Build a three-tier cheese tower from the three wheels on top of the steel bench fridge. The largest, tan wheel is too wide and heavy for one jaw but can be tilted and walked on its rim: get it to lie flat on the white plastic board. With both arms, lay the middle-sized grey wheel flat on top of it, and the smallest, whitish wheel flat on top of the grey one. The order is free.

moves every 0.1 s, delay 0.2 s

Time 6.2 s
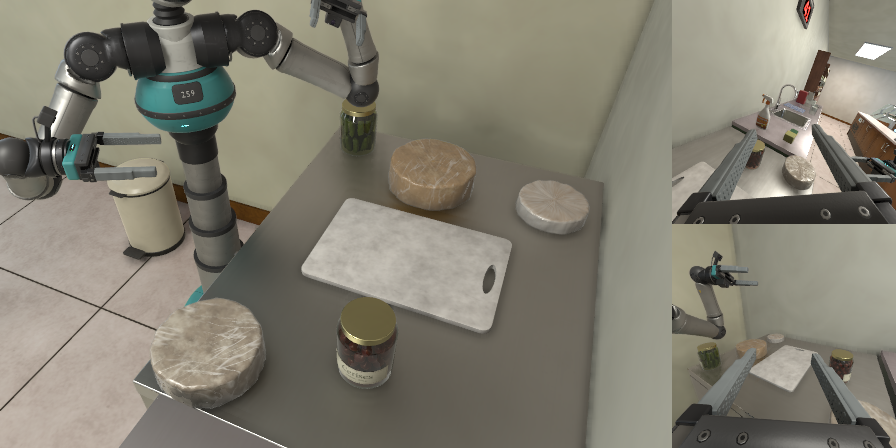C542 R420635439598508516516511402080e335674474 L499596482497507400408461500080e514657548

hold
Le500499507
Le500497519
Le500496525
Le500495525
Le499494524
Le498493523
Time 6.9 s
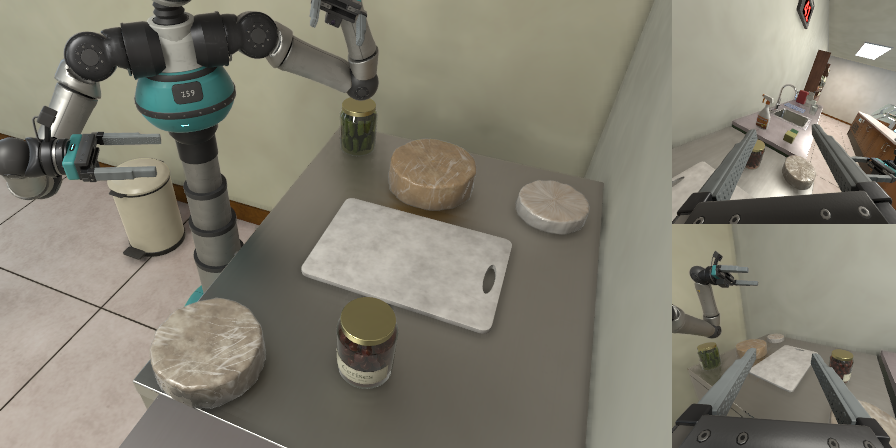C542 R420635440598508517516511402080e335674474 L499596482497507400408461500080e514656555

L499500500e498493521
Le498492520
Le498492519
L500499499e498492517
Le498495511
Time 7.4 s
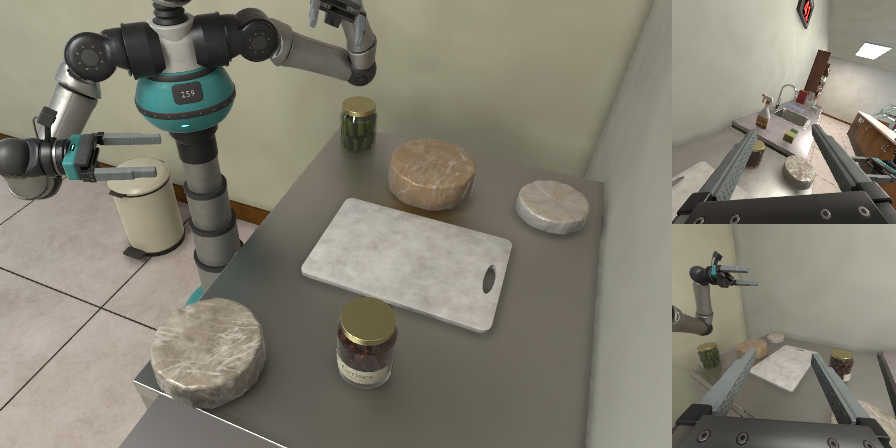C542 R420635439598507517516511402080e335674474 L499596482498507400408461499080e513651570

hold
hold
hold
R500500500500500500460 L508506503502500499460
R500500500500500500460 L515511505504499499460
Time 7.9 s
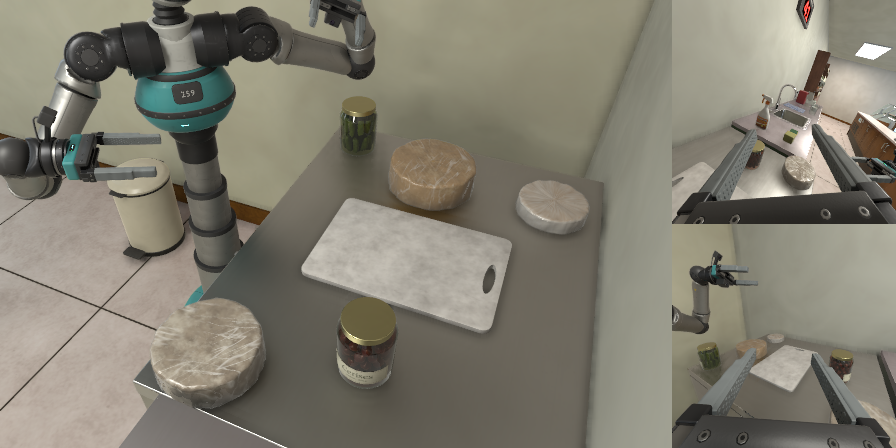C542 R420635439598508516516511402080e335674474 L499596482498507400408461499080e512650572

R500500500500500500460e487492500 L511509503503499500460
R500500500500500500460e475483500 L503503501501499500460
R499500500500500500460e472478500 L499500500500500500460
R500500500500500500460e474477500 L500500500500500500460
R501500500500500500461e476476499 L501500500500500500461
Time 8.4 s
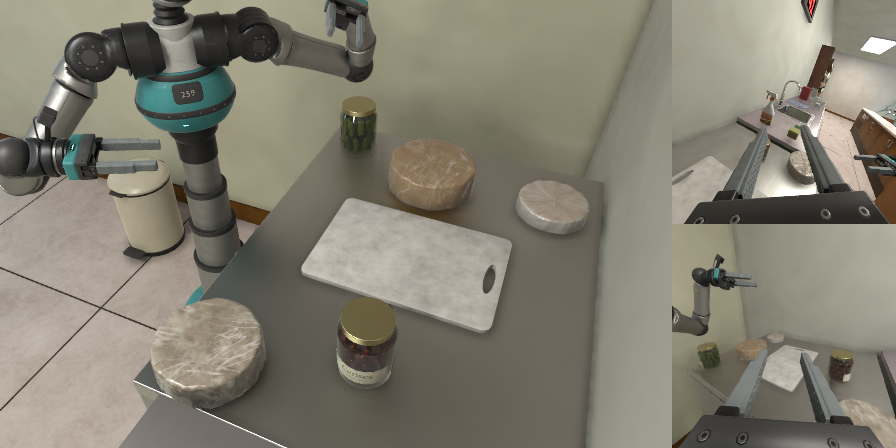C542 R420635440598508517516511402039e327668474 L503599483499511401408462497039e511652573

Re479476499
Re481475499
Re483475499
Re488480499 L507505502501499499500
L522516507505498499500
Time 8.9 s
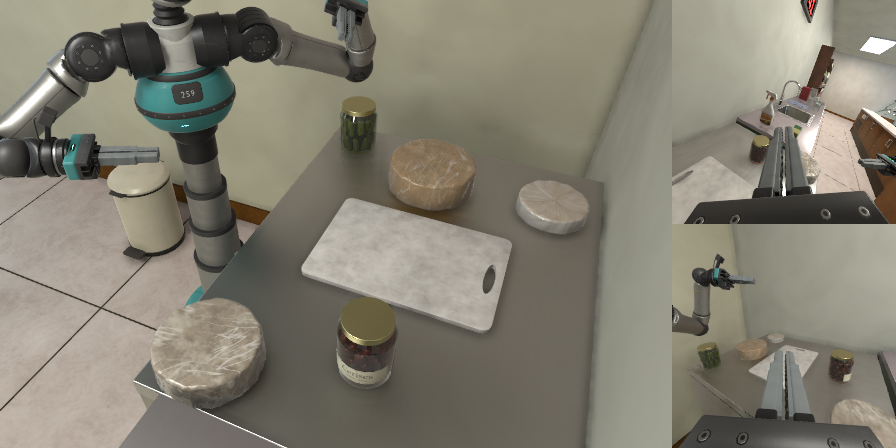C542 R420635439598508517516511402000e315655473 L503599483499511401408462497000e511652573

R502501502 L535526511508496499500
R507504505499500501500 L541530513510495498500
R514508508499500502500 L542532513510496497500
R523512513499500504500 L541533513510496498500
R531516519499500505500 L539533512510495498500
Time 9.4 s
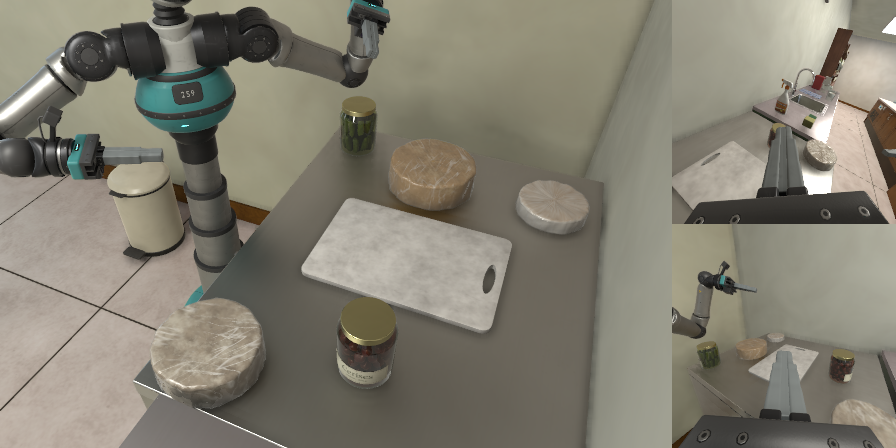C542 R422636441598509516516511402000e314652473 L519611488505523403407466487000e508657574

R536519522498500505500 L535529511508496498500
R538521524498500506500 L531527510507496498500e495501507
R539522524498500507500 L529526509507496498500
R540522525498500506500 L529526510507497498500
R540522524497500506500 L529526509507497499500
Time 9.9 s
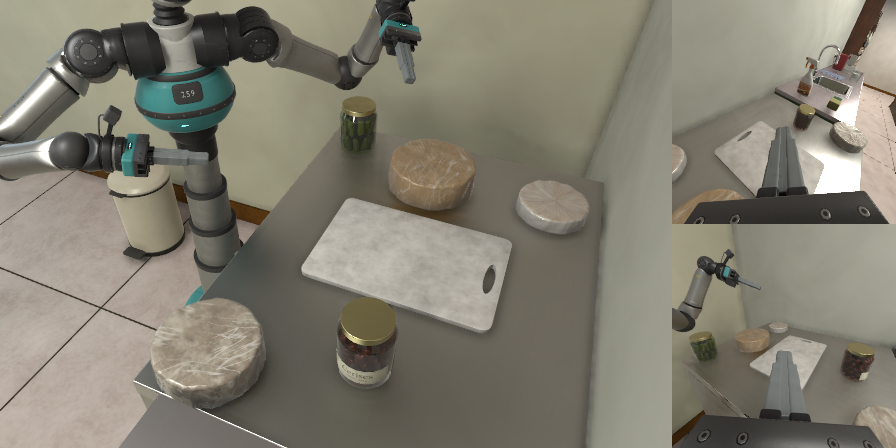C542 R443648454597520516515509401000e324654465 L540629495513539409407472475000e504660578

R540522524497500507500 L529526509507496499500
R539522524498500507500 L528525510507496498500
R539521524498501506500 L528525510507497498500
R539522523498501506500 L529526509507497499500
R539522523498500507500 L529526509507497499500
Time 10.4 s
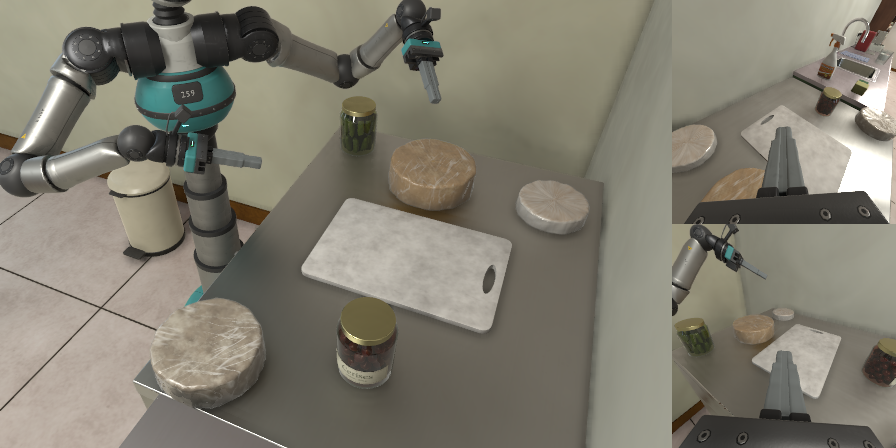C542 R465660468593532515514506401000e345663457 L555643501519550416408479467000e504659579

R539522523498500507500 L528525510507497498500
R539522523497501506500 L529526511507496498500
R539523524497500506500 L530528510507496498500
R539523524498500506500 L530531510507496498500
R538524523498500506500 L531535511508496498500
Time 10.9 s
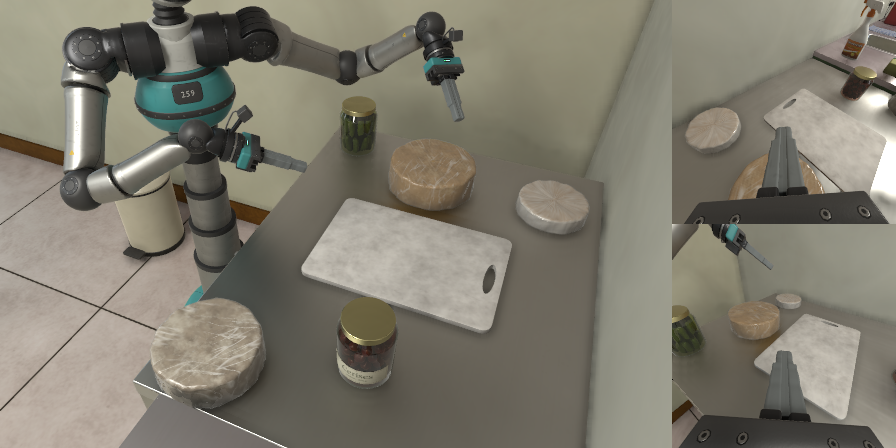C542 R486672482589544514514503401000e372671461 L571658506525560424410486459000e506657579

R535524522498500506500 L531538512508497498500
R532523520498500506500 L531540512507497498500
R529522518498500505500 L530541511507496498500
R526521516498500504500 L528539510507496498500
R522519514499500503500 L524534509506497498500
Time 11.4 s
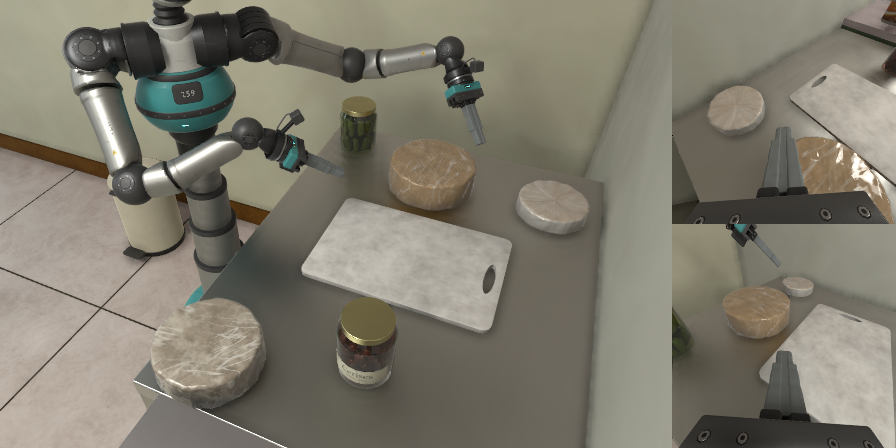C542 R505685493583554512514501401000e393673470 L588680512531569435412495452000e509654576

R517514510499501503500 L518526507504498499500
R510508506 L511516505503498499500
R504503503 L505506502
hold
hold
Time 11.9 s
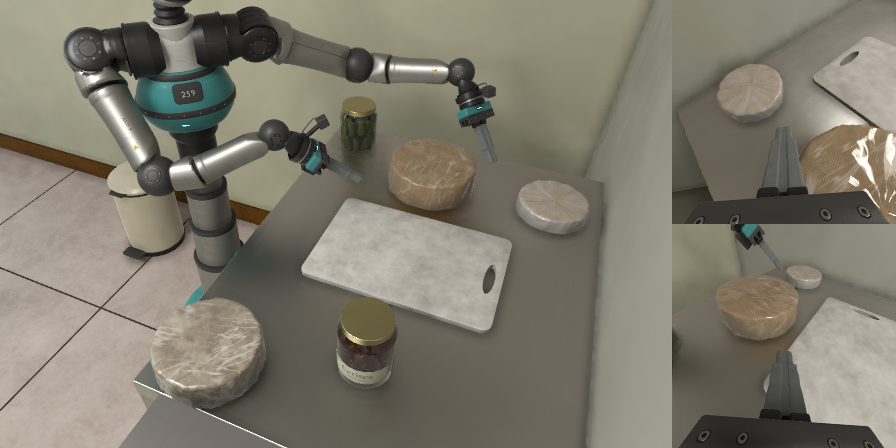C542 R513692499581557511513500401000e401673476 L597692516535573442414500449000e512652572

hold
L498510499
L496520499
L492523500
L486521501
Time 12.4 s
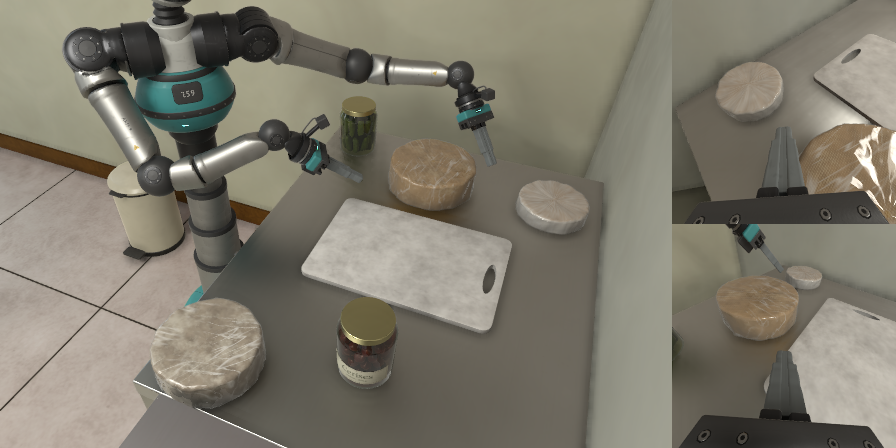C542 R513692499581557511513500401000e401673476 L596696515535573442414500449000e511654571

L476513503
L469504505
L460504508500501502500
L460504508e473517521
L461505507
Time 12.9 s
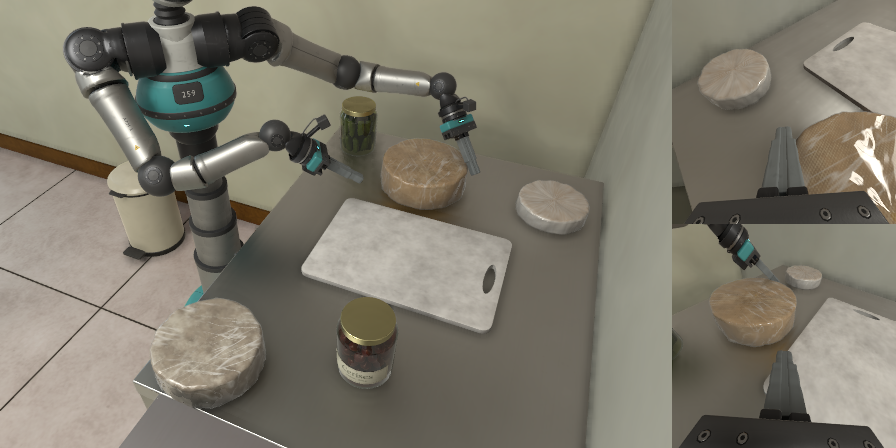C542 R513692498581557511513500401000e401673476 L583701517536572441414501448000e501662581

L459505508
L466503507
L475499505
L489483503
L501469503501503502500
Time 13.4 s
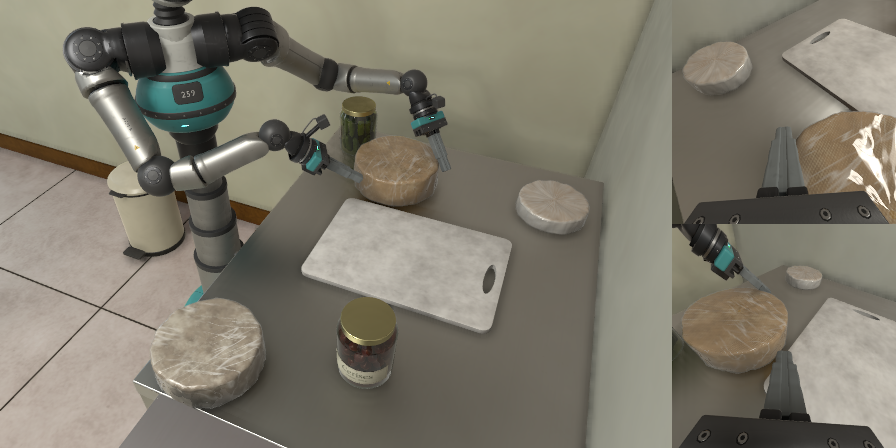C542 R514692498581557511513500401000e401673476 L568700520536573441414501448000e489667590

R500500501 L500473520501508501500
R503503502 L492490538502513501500
R503503504 L486499548502515501500
R502502504 L484503549502516501500
R502502503 L485506548502515501500
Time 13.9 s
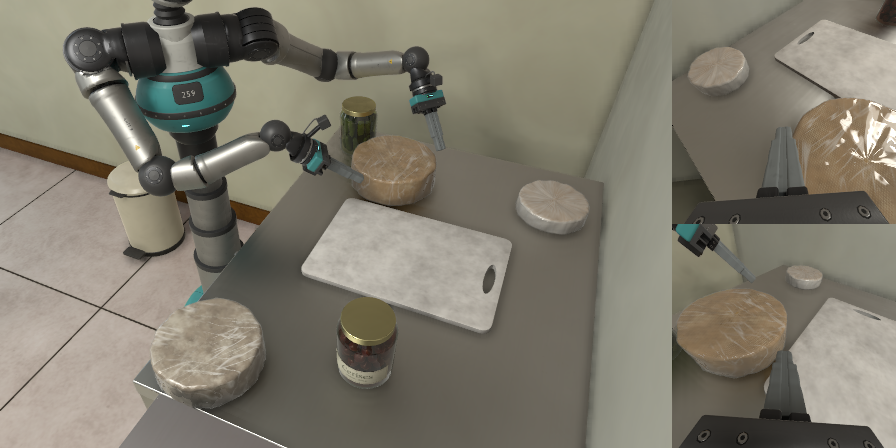C542 R514692499581557510513500401000e402673476 L564691535524575438407500464000e488661595

R502503503 L487506544502514500500
R501502502 L490504534502511500500
R501501501 L493503524501508500500
L497502511
L500501503501501501500
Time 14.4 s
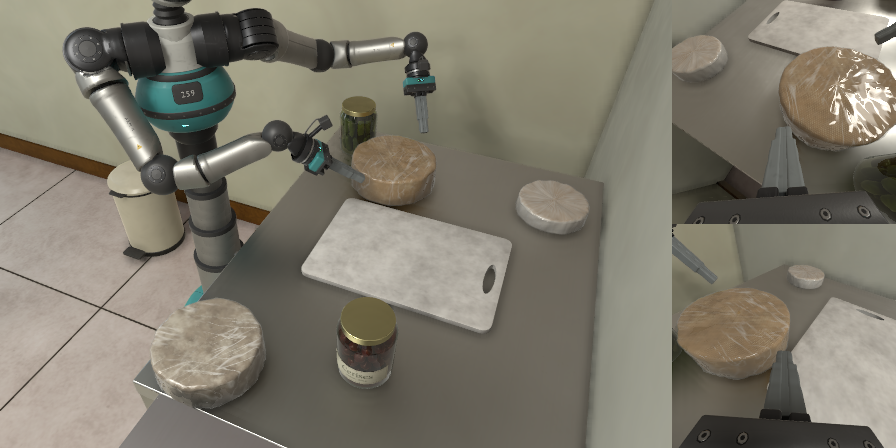C542 R515693501581557511513500401000e402674477 L557693555510576436401500485000e485658600

L500500500
hold
Re500496495
Re501489487 L500500500
R500500500e502483481
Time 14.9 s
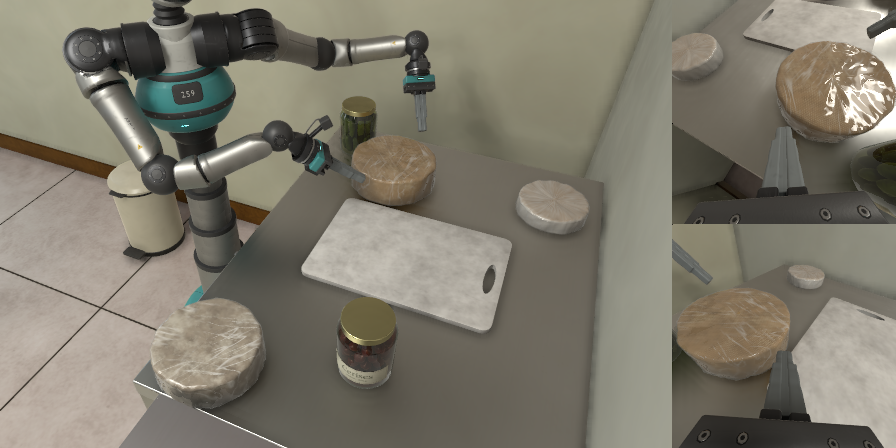C542 R515693501581557511513500401000e403674478 L557693557508577436401499487000e486657600

Re503480480
Re504478481
Re504477483
R500503501e504481488 L500502499
R502511502 L499510498
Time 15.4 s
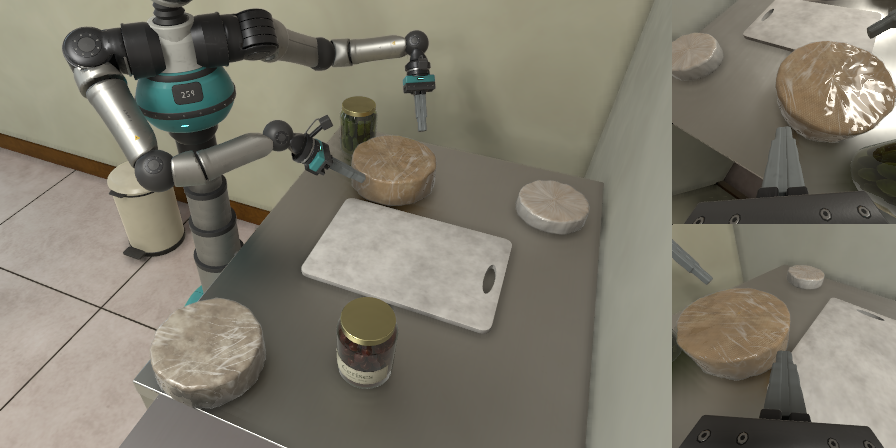C542 R515693501581557510513499401000e404665469 L557693557508577436401499487000e486657600

R505518503500499500500 L498518496
R507522505 L496522494
R508520507 L494520492
R508512510 L493511491
R508504510 L492503490e493508498
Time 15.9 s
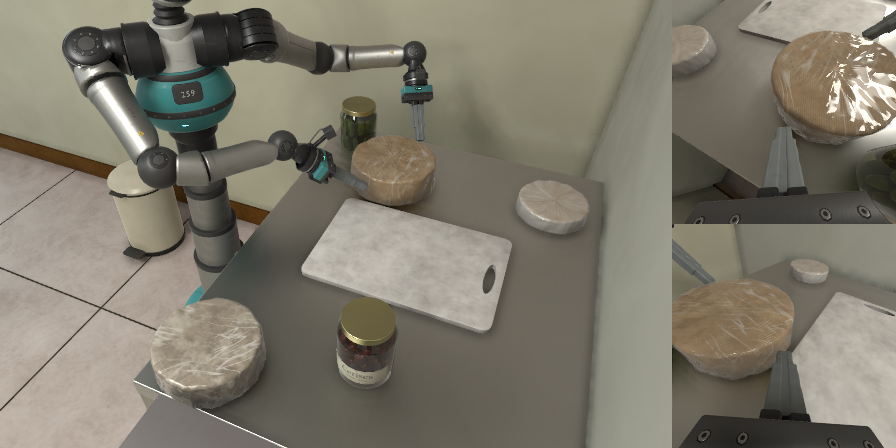C542 R518702503581557511514500401000e407663470 L555702554508577436401499487000e484660599

R508500510 L492500490
R509498513 L492498488
R509491514 L492492487
R509484515 L493485487
R508477516 L494478486
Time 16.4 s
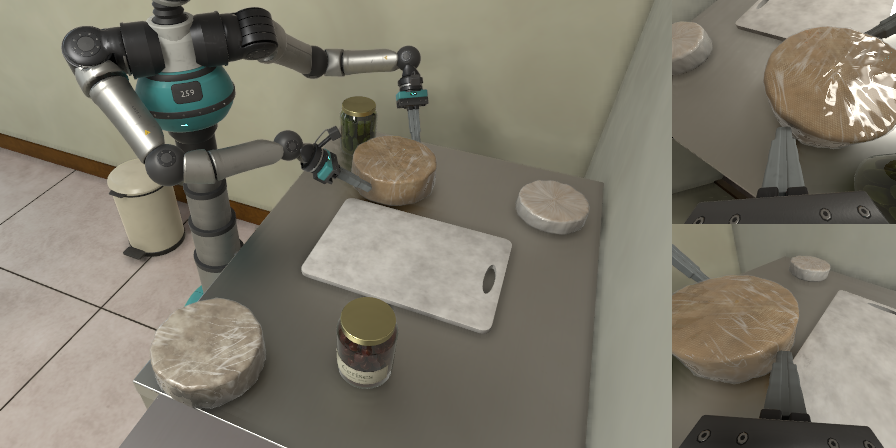C542 R520703504580559508511498401000e409664473 L553702552510578439401501485000e481662599

R507472519 L494478488
R506476520 L493485490
hold
L494494488
hold
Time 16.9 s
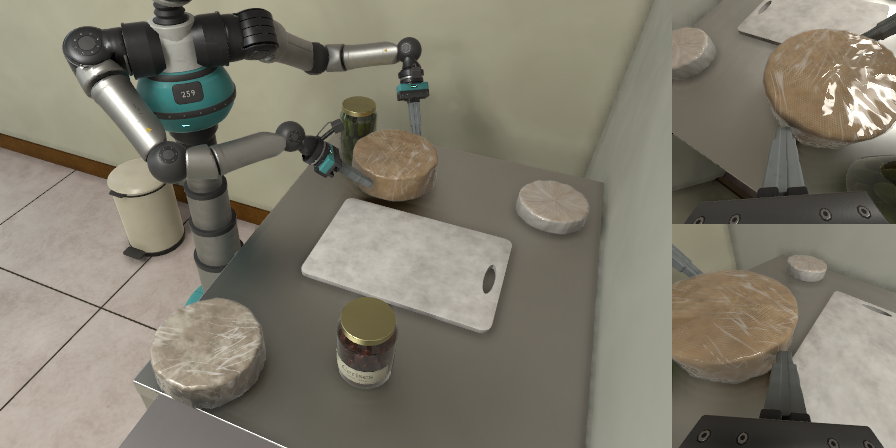C542 R520699503579561506510497401000e411661472 L553697552510579440401501484000e482660600

hold
hold
R504485512504497495500e502496498 L493492479
R502482503504499495500 L492490468496504501500
R499480492504500495500 L491487456495506501500
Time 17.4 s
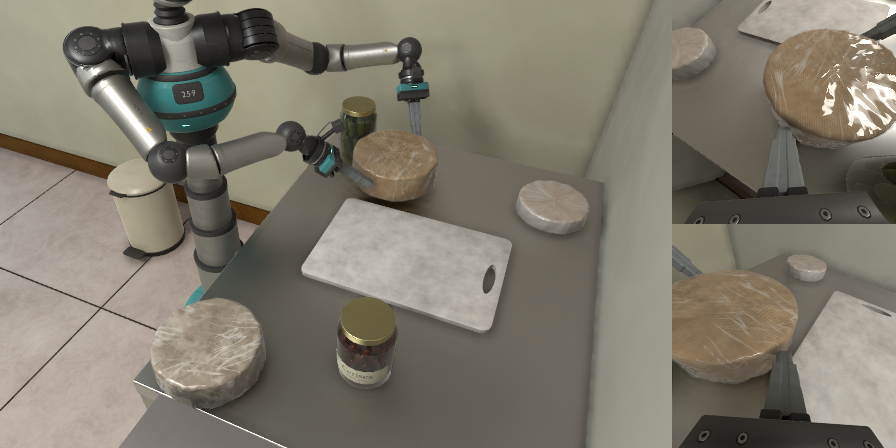C542 R520699502579561505509497400000e410661471 L553697550510579440401501484000e482660600

R497478485503501495500 L490486447495506501500
R497478481503502495500 L489486442495506501500
R497480480503502494500 L489486441496506501500
R497483481503502494500 L488489441496506501500
R498484480503503494500 L487492441495507502500
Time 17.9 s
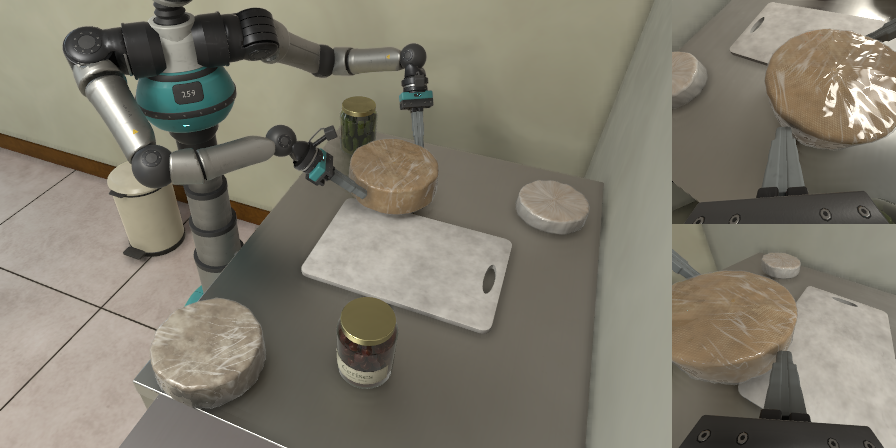C542 R515695485579561497498497400000e405659465 L552693531508579439401501489000e487660596

R499485479503503494500 L487493441495507502500
R500486480503502494500e491495491 L487492441495506502500
R500486480503502494500 L486492442495506502500
R501485480502502494500 L485492442496506502500
R501485480502502494500 L485492443496506502500
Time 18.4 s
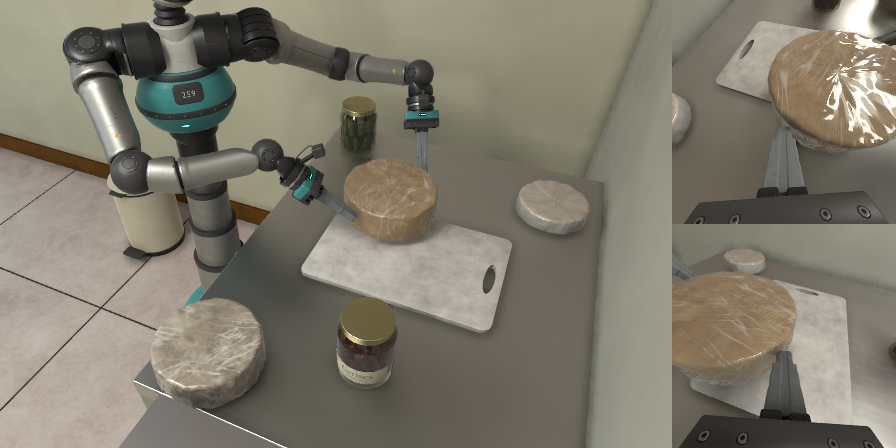C542 R508695462578561485483497402000e395658457 L551693502504579439400501496000e502657585

R502486481502501494500 L485493444495506502500e521491471
R504490484502501494500 L485496448495506502500e517493471
R506494488502500494500 L486499455
R509498501502498494500 L487504470495504503500
R512501512 L488507484
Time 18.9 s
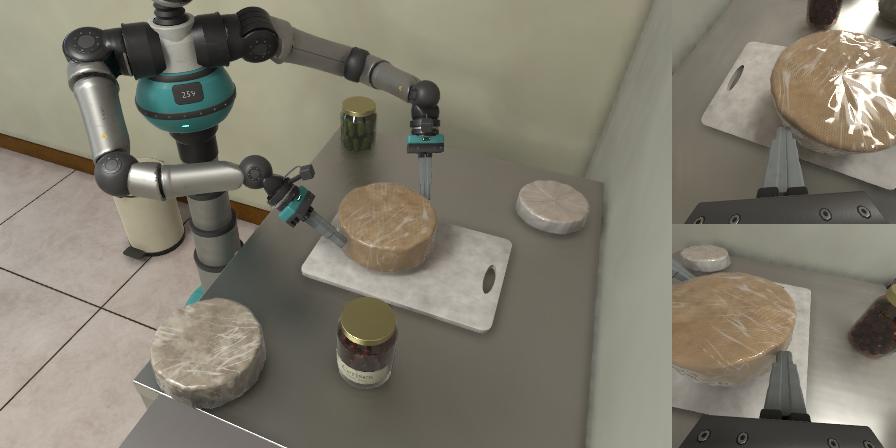C542 R503696444575561476471497404000e391656455 L550694479501579439400502501000e511652573

R514501517 L489507492
R514499518 L488505493
R513500517 L488502491
L487502492
hold
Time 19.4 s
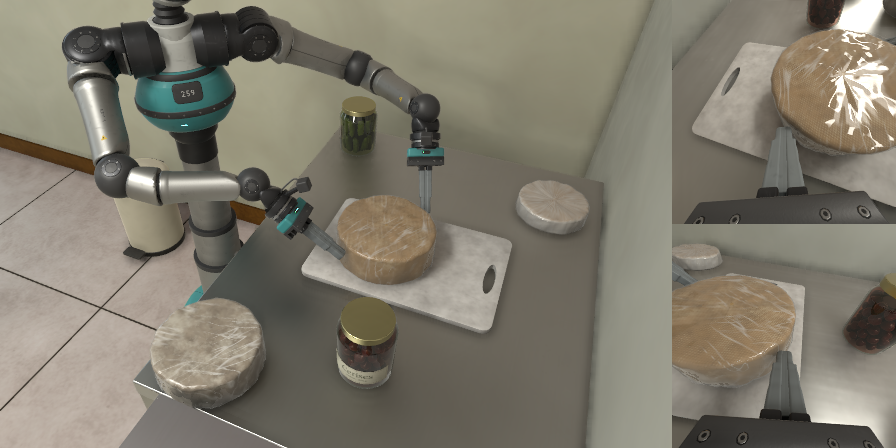C542 R502700441576559474470497405000e390659456 L550699475501578438400503502000e512653569

hold
R505500512 L495502497
R496499507 L503500502
R485496497501497498500 L510493506
R473494484500500500500e473492487 L514484509
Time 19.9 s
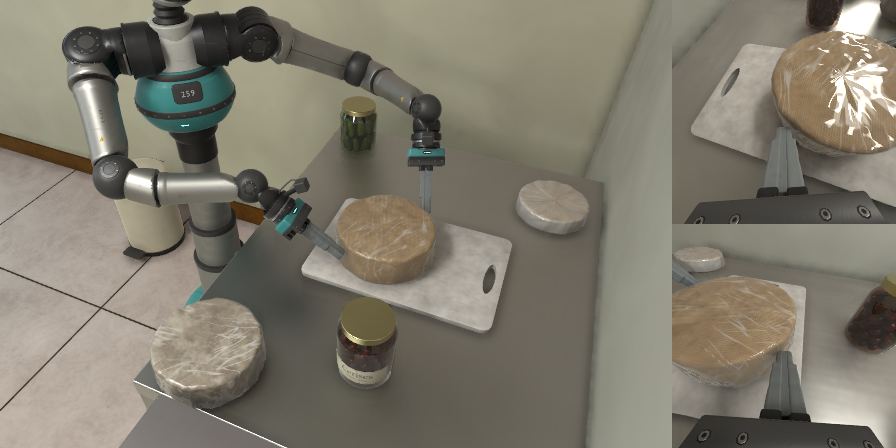C542 R502700442578558477473500404000e387660455 L550699475498577436400500503000e512653569

R464490476501503501500e468488485 L509470505
R460488472501505501500e465487487 L501461500
R458487471501505502500e464486490 L493461494500501500500
R458489471501505502500e464487493 L487467487500503500500
R460490472501505502500e466487495 L479478477500504500500
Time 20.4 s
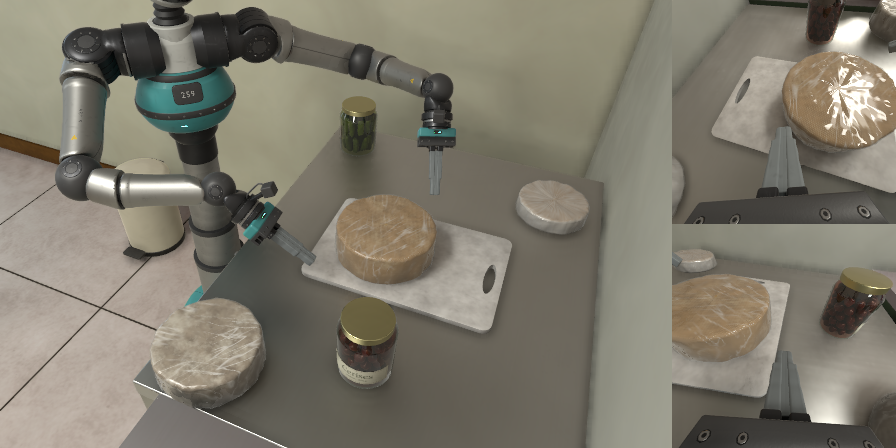C542 R482695429576559473467500406000e370654449 L553683477497576436400500505000e515646569

R462492473501504502500e469487497 L471489469499505501500
R466495476501504501500e473488498 L467499465498506501500e505499483
R470497479501504501500 L467505464498506500500e502511478
R472498481501503502500 L466509463498506501500e499519473
R473496481500503501500 L465508463498506501500e496522470
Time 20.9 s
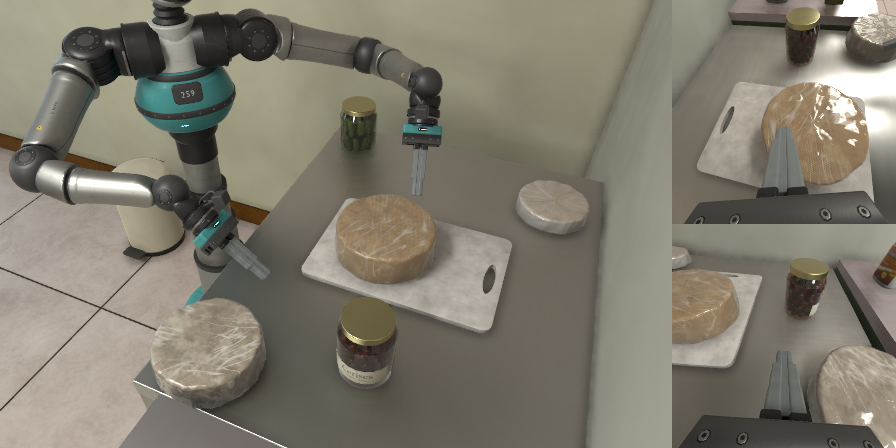C542 R462691415572562468459501409000e353648447 L537678460490576435401499515000e519644561

R473497481500504501500 L465509463499506501500
R473497481501504501500 L465509463499506500500
R473497481501503501500 L466509463498506500500
R472497481500503501500 L466509464498506501500
R472497481500503501500 L465509464499506501500
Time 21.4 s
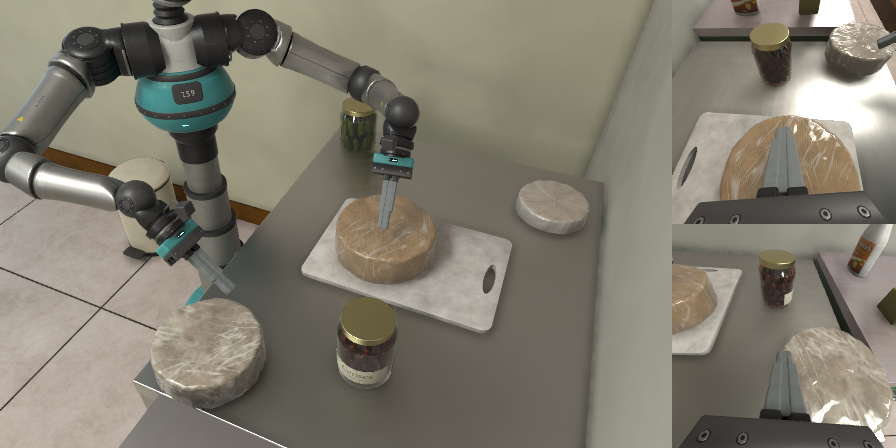C542 R449689406569564465454501411000e345644448 L520682441482574435403499525000e516653546

R472497481501504501500 L465509463499506500500
R472498481501504502500 L466509463498506500500
R472498481500503502500 L466508463498506500500
R473497481500503501500 L466508463499506500500
R472498481501504501500 L465509464499506501500
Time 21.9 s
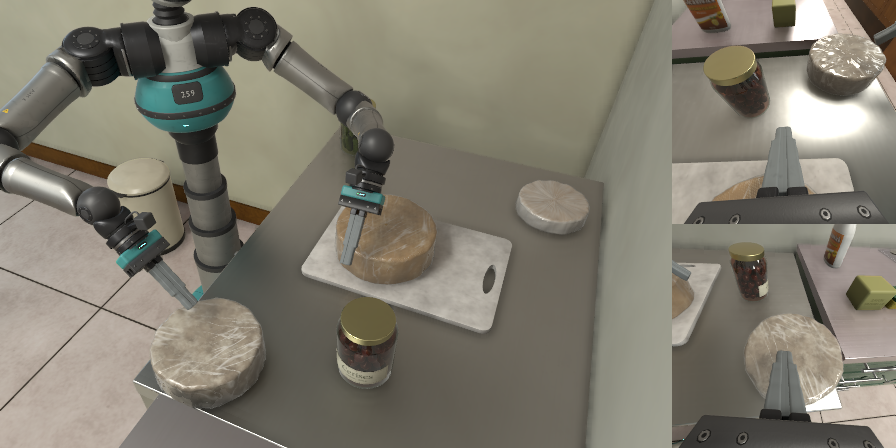C542 R432688394564566461448500415000e335639451 L499688418473572436408499538000e508660522

R472501481501504501500 L465510464498506501500
R472505480500503501500e492494503 L466510464498505500500
R471512480500503501500e494498503 L468511465499505500500
R472517481501504501500 L471511469499505500500
R478518485501503501500 L478509477499504500500
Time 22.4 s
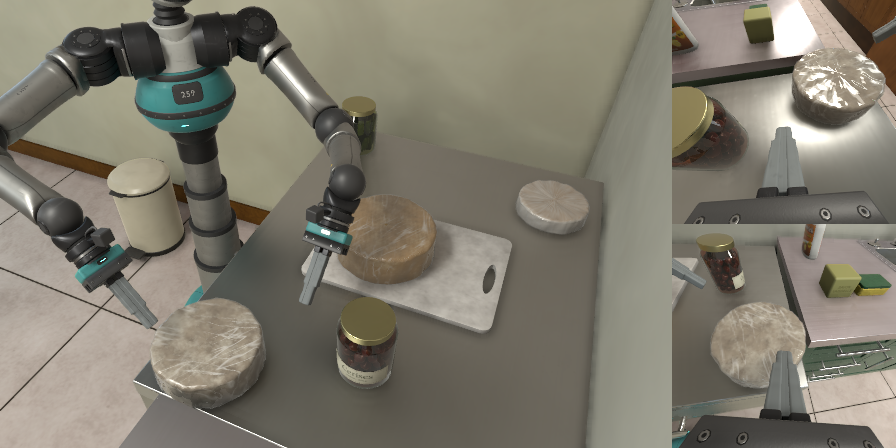C542 R416690383561567457442500418000e330637453 L480693398465570438413499549000e495659502

R486514491500502501500 L487506486499502500500
R494507496 L494503494
hold
R500500500
hold
